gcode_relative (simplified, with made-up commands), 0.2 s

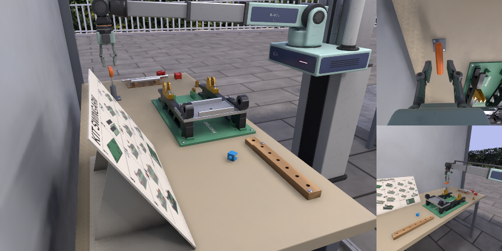R 948 -157 971, 0 0 -100, -100 1 0, 35. Base. Camera 1015 1127 1237, -28 -86 -43, -95 33 -3

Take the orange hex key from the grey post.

G91 G1 X-0.1 Y0.0 Z-18.0 A0.0 B0.0 C0.5 S35.3
